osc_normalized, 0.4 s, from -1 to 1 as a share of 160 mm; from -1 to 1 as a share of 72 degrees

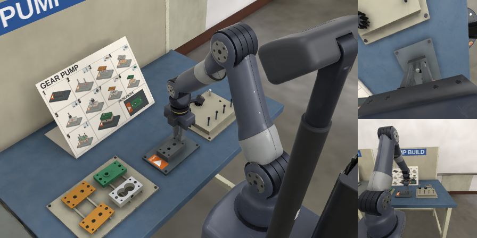R 461 -65 65, 0 0 -100, -100 2 0, 20. Base. Camera -222 700 1081, 49 -55 -67, -74 -68 2

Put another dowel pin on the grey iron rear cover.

[0.033, -0.116, 0.210, 0.000, 0.000, 0.000, 0.63, 0.000, 0.000, 0.000]
